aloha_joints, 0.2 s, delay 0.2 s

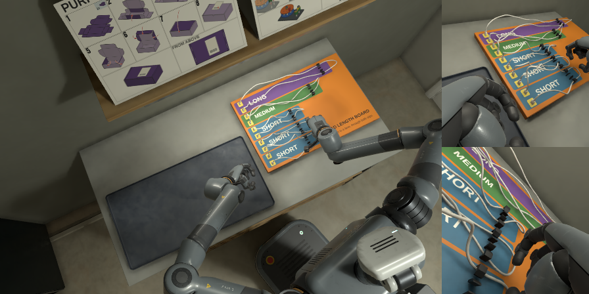R joints 25 80 -70 120 13 -65 96, 467 -352 59, -8 -16 -98, 92 -39 -1, 16, tips 18 24 108, 26 69 109, 6 44 75, -13 41 67. L joints 83 60 -101 114 110 -26 42, 457 5 165, -59 -42 -69, -79 48 38, 10, tips 17 -28 108, 26 -65 109, 6 -44 75, -13 -40 66. Torso joints 760. Base. Camera 286 218 1508, 25 -14 -96, -63 -77 -5
[1.446, 1.041, -1.765, 1.997, 1.911, -0.458, 0.739, 0.10, 0.017, -0.028, 0.108, 0.026, -0.065, 0.109, 0.006, -0.044, 0.075, -0.013, -0.040, 0.066, 0.430, 1.398, -1.229, 2.089, 0.222, -1.129, 1.683, 0.16, 0.018, 0.024, 0.108, 0.026, 0.069, 0.109, 0.006, 0.044, 0.075, -0.013, 0.041, 0.067, 0.760, 0.000, 0.000, 0.000]

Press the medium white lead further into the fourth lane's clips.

[1.444, 1.042, -1.763, 1.996, 1.913, -0.458, 0.735, 0.10, 0.017, -0.028, 0.108, 0.025, -0.065, 0.109, 0.006, -0.044, 0.075, -0.013, -0.040, 0.066, 0.246, 1.804, -1.116, 2.251, 0.172, -0.717, 1.969, 0.19, 0.017, 0.023, 0.107, 0.026, 0.070, 0.109, 0.006, 0.044, 0.075, -0.013, 0.041, 0.067, 0.760, 0.000, 0.000, 0.000]
